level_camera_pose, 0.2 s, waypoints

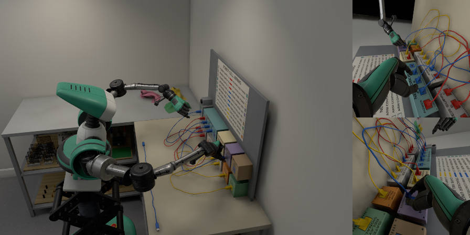R 233 924 1235, 66 74 14, -17 -4 98, 2, tips 16 36 124, 16 61 125, 7 45 63, -10 43 56, -22 42 51. L 64 858 1586, 70 70 14, -19 -1 98, 18, tips 15 -24 124, 15 -70 125, 7 -44 74, -10 -40 66, -22 -39 59. Base. Camera 1091, 0 48 88, 100 1 0
R558731559566574514483496598002t500500500i500500500m500500500r500500500l500500500 L516714646570570514481499598018t500500500i500500500m500500500r500500500l500500500 B500500500

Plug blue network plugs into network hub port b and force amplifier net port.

R559731559566574514483496598000t499513495i502487496m500500501r499499500 L516715647570570514481499598018
